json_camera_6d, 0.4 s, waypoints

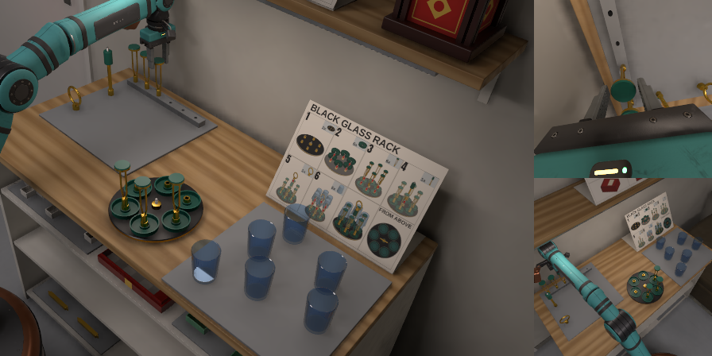R -357 -381 1844, -11 77 63, -64 43 -64, 50. Base. Camera 1064, 11 -77 -63
{"arm": {"position": [-0.357, -0.381, 1.844], "rotation": [0.758, 0.474, -0.449, -0.643, 0.427, -0.635], "gripper": 0.050}, "base": [0.000, 0.000, 0.000]}

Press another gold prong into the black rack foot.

{"arm": {"position": [-0.357, -0.380, 1.845], "rotation": [0.763, 0.471, -0.443, -0.637, 0.431, -0.639], "gripper": 0.010}, "base": [0.000, 0.000, 0.000]}
